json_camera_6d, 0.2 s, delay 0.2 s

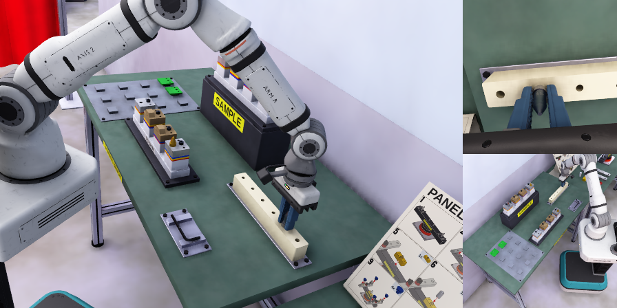R 127 156 976, -13 84 53, -47 -53 71, 17. Base. Camera 691, 13 -84 -53
{"arm": {"position": [0.127, 0.156, 0.976], "rotation": [-0.875, 0.154, -0.458, -0.465, -0.526, 0.712], "gripper": 0.017}, "base": [0.000, 0.000, 0.000]}

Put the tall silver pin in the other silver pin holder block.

{"arm": {"position": [0.122, 0.113, 0.963], "rotation": [-0.876, 0.155, -0.458, -0.465, -0.525, 0.712], "gripper": 0.000}, "base": [0.000, 0.000, -0.001]}
